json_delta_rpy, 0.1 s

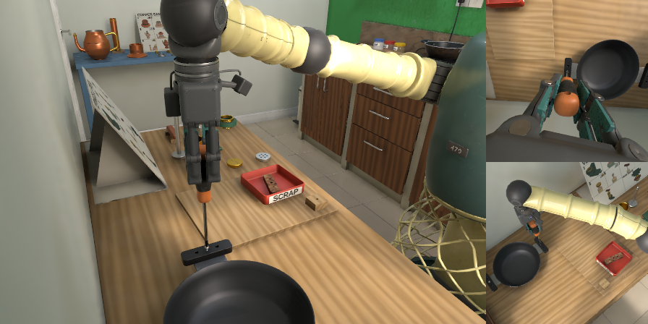R 941 77 254, -1 -2 -100, 21 98 -2, 31. Base. Camera 1088 576 531, -36 -81 -46, -92 40 0

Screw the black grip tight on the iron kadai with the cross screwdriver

{"arm": {"position": {"x": 0.2, "y": 0.2, "z": -0.9}, "rotation": {"roll": -0.1, "pitch": 0.1, "yaw": 1.7}, "grip": 0.19}}
